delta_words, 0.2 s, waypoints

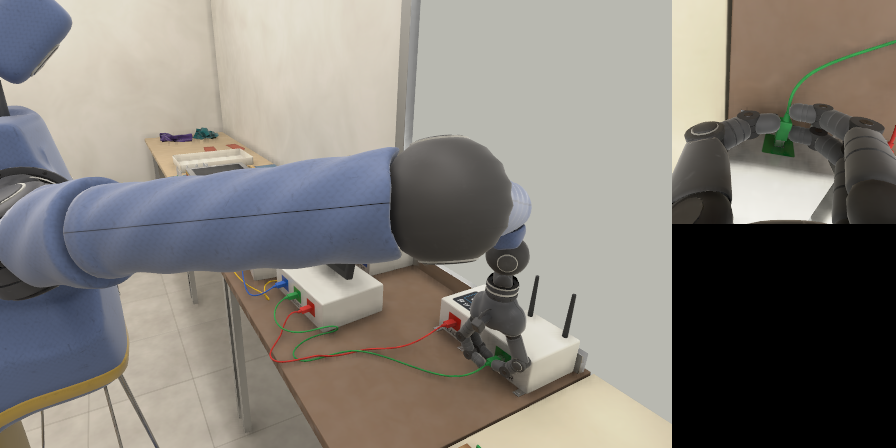R 322 617 741, 2 100 4, -61 -2 79, 8, tips 0 -15 158, 15 15 160, -15 16 160. Base. Camera 658, 0 37 93, 100 0 0

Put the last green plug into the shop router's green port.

R right 3 down 1 away 2 close 8t500505497i500495497m500494497 B500500500
